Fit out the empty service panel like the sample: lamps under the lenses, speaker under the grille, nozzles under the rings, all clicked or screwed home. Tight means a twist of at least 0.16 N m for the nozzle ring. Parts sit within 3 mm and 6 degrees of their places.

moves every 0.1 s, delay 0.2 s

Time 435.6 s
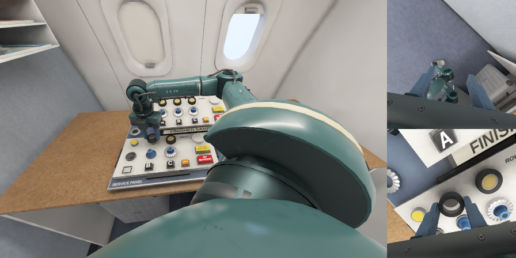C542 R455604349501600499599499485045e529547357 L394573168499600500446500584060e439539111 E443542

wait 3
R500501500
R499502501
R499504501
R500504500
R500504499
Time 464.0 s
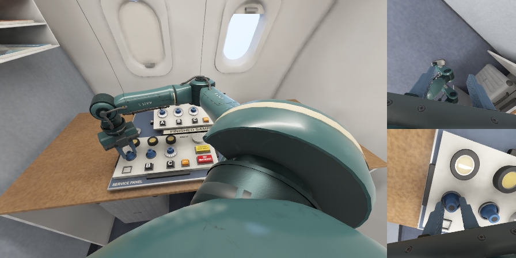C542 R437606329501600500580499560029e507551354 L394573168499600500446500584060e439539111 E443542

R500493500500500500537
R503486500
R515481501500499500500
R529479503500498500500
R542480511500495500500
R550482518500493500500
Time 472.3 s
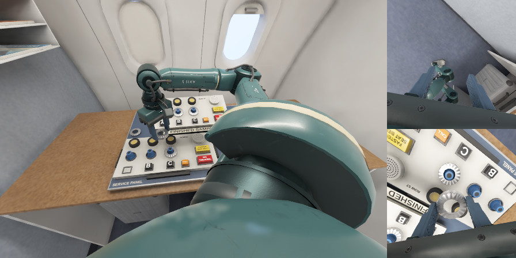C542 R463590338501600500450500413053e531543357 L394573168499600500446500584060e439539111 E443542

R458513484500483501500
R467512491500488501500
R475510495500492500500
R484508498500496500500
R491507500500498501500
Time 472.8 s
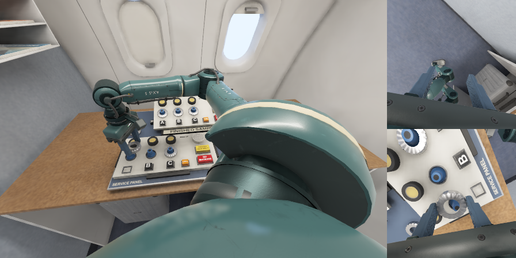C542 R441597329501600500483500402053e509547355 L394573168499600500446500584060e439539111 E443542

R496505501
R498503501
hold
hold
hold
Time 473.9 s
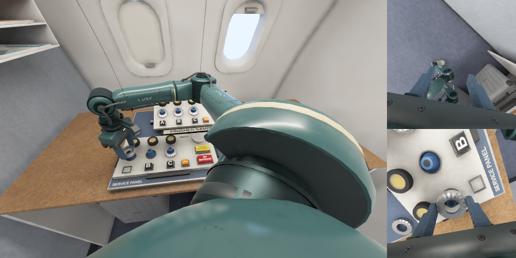C542 R437603329500600500485500401053e507549355 L394573168499600500446500584060e439539111 E443542

R500508500
R500505500
R500504500
R500503500
hold
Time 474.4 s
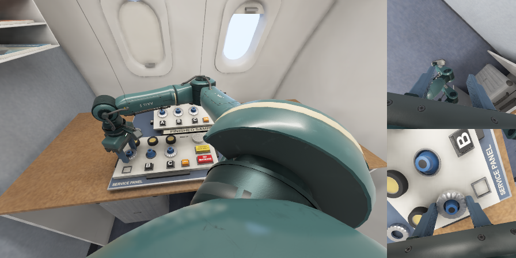C542 R437607329500600500485500401053e507551354 L394573168499600500446500584060e439539111 E443542

R500502500
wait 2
R500502500500517500500
R500502500500535500500
R500502500500549500500
R500502500499557500500
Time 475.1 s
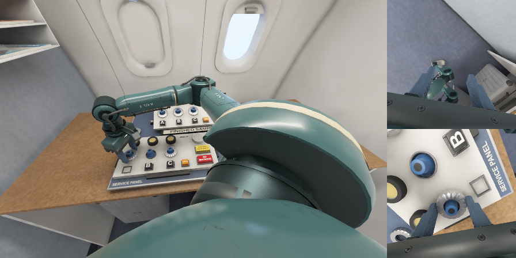C542 R437608329500600500463500407053e507551354 L394573168499600500446500584060e439539111 E443542

R500502501499561500500
R500502501499561500500
R500502501499562500500
R500502501499562500500e501501500
R500502501500562500500
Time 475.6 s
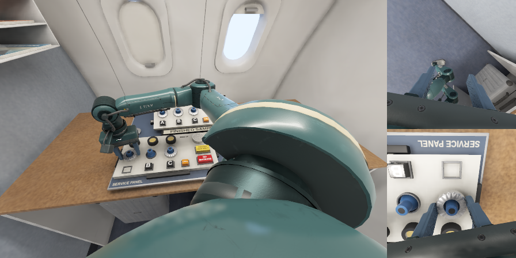C542 R437608329501600500401501487053e507554354 L394573168499600500446500584060e439539111 E443542

R500502501500561500500
R501502501500562500500
R501501501500561500500
R501501501500562500500
R501501501500562500500
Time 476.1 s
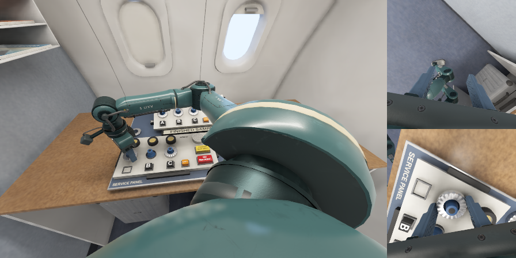C542 R437608329501600500443501582052e507555354 L394573168499600500446500584060e439539111 E443542

R501501500500561500500
R501501500500561500500
R501501500499561500500
R501501500499561500500
R501501500499561500500e499502499
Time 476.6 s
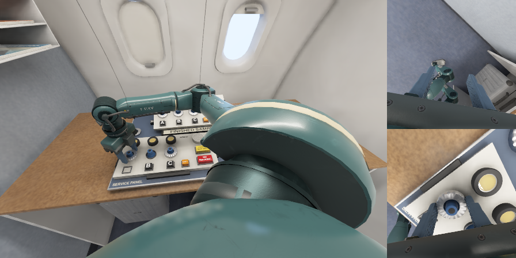C542 R437608329500600500548500587052e508558353 L394573168499600500446500584060e439539111 E443542

R501501500499560500500
R501501500499561500500
R501501500499561500500
R501501499499561500500
R500501499499560501500
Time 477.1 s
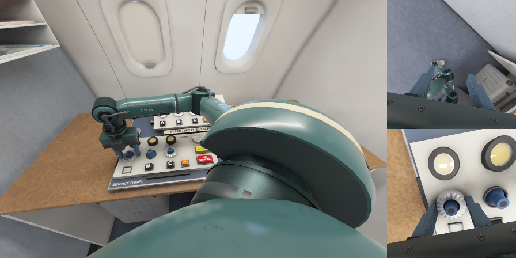C542 R437608330501600501600499497052e507560352 L394573168499600500446500584060e439539111 E443542

R500501499499553501500
R500501500500544500500
R500501500500526500500
hold
hold
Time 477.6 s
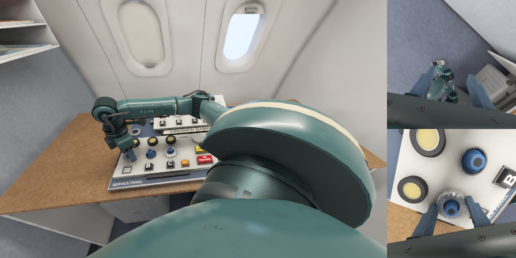C542 R437608329501600500564499423052e507563352 L394573168499600500446500584060e439539111 E443542

hold
R500501500500500500510
R500501500500500500509
R500500500
hold
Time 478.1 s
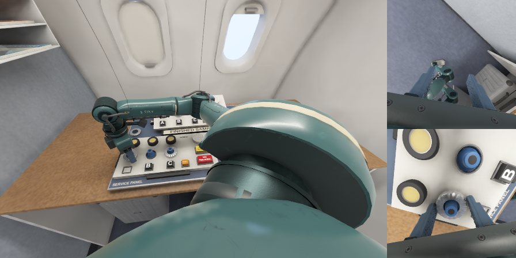C542 R437609329501600500563499422062e507563352 L394573168499600500446500584060e439539111 E443542

R500499500500491501500
R499499500500475501500
R499499500500460500500
R500499500501449500500
R500500499501444500500
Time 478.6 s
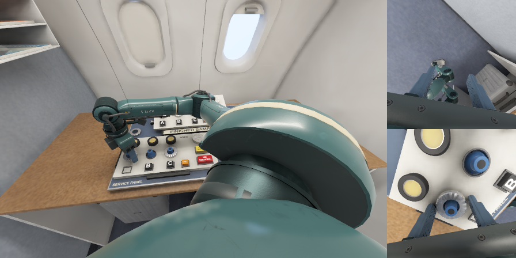C542 R437608329501600500584499446061e507562352 L394573168499600500446500584060e439539111 E443542

R500500500500442500500
R500500500500442500500
R500500500500442500500
R500500500500442500500e500492502
R500500500500442500500
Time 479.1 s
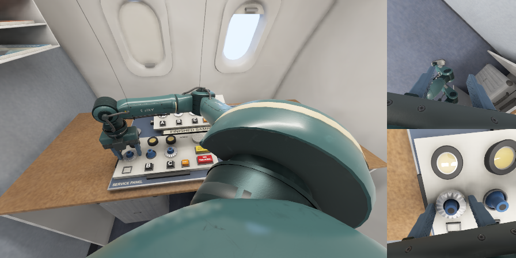C542 R437608329501600500589500545061e507560353 L394573168499600500446500584060e439539111 E443542

R500500500501442500500
R500500500501442500500
R500500500500442500500
R500500500500442500500
R500500501500442500500
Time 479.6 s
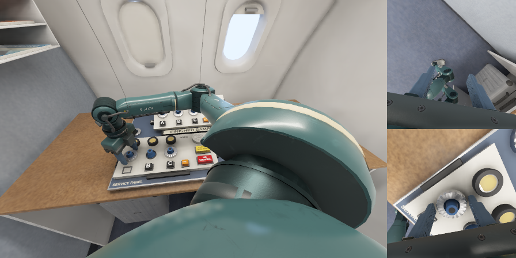C542 R437608329501600500505500600061e507557353 L394573168499600500446500584060e439539111 E443542

R500500500500441500500
R500500500500442500500
R500500500500442500500
R500500500500442500500
R500500500500442500500
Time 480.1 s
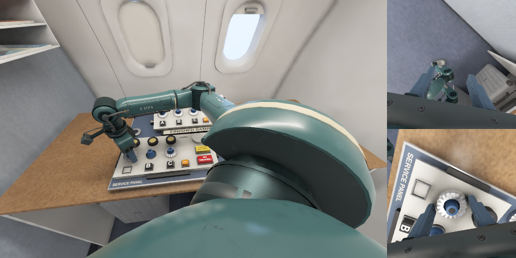C542 R437608329501600500416501554061e507555354 L394573168499600500446500584060e439539111 E443542

R500500500500442500500
R500500500500442500500
R500500500501442500500
R500500500501442500500e499493501
R500500500500441500500
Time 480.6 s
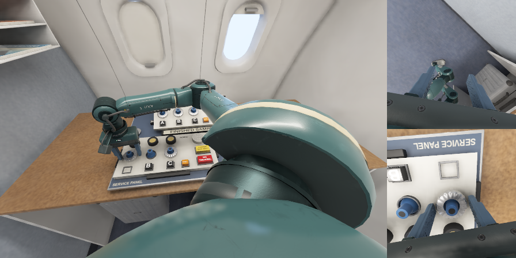C542 R437608329501600500412501453061e507553354 L394573168499600500446500584060e439539111 E443542

R500499500500441500500
R500500500500445500500
R500500500500453500500
R500500500500467500500
R500500500500484500500
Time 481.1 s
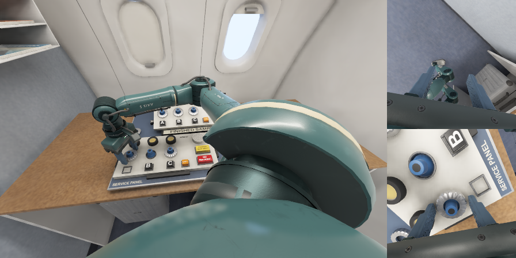C542 R437608329500600500491500400061e507551354 L394573168499600500446500584060e439539111 E443542

hold
hold
R500500500500500500460
R500500500500500500460
R500500500500500500460
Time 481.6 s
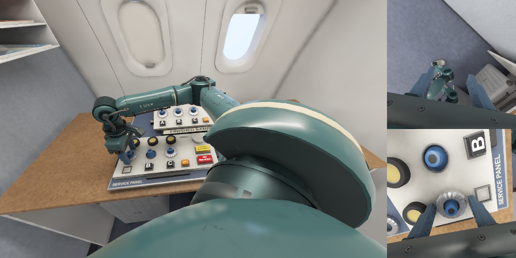C542 R437608329500600500505500400059e507551354 L394573168499600500446500584060e439539111 E443542

R500500500500500500460
R500500500500503500490
R500500500500516500490
R500500500500532500490
R500500500500546500500
